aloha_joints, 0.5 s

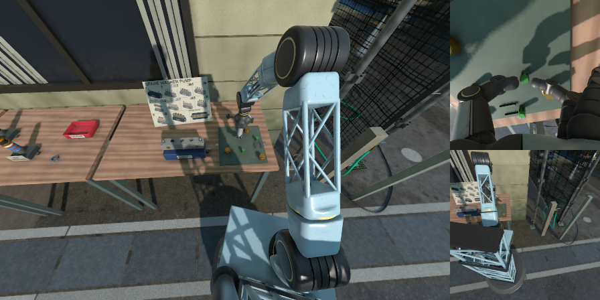R joints -19 42 5 99 -5 39 29, 689 271 858, -1 0 -100, 100 -3 -1, 21, tips 0 -23 157, 30 125 157, 0 21 160, -30 122 159. Torso joints 485. Base. Camera 10 220 1626, 56 13 -82, 23 -97 0
[-0.335, 0.734, 0.096, 1.736, -0.092, 0.685, 0.512, 0.14, 0.000, -0.023, 0.157, 0.030, 0.125, 0.157, 0.000, 0.021, 0.160, -0.030, 0.122, 0.159, 0.485, 0.000, 0.000, 0.000]

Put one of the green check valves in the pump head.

[-0.335, 0.740, 0.095, 1.736, -0.093, 0.678, 0.512, 0.06, 0.000, -0.020, 0.157, 0.030, 0.124, 0.158, 0.000, 0.012, 0.159, -0.030, 0.124, 0.157, 0.485, 0.000, 0.000, 0.000]
